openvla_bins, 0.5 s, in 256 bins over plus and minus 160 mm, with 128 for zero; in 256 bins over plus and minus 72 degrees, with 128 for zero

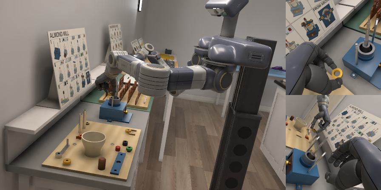R -73 -129 1535, -38 91 -19, -32 -33 -89, 20, tips 15 30 124, 21 64 125, 4 64 125, -12 65 122, -28 67 109. L -156 -12 1256, 11 82 56, 79 26 -55, 11, tips 15 -28 125, 15 -64 126, 7 -44 67, -10 -41 60, -21 -40 55. Base. Camera 549, 13 -95 -29

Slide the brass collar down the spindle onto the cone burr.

128 128 129 128 128 128 52 128 128 128 128 128 128 128 128 128 128 128 128 128 128 128 141 56 190 128 128 128 0 128 128 128 128 128 128 128 128 128 128 128 128 128 128 128 128 128 128
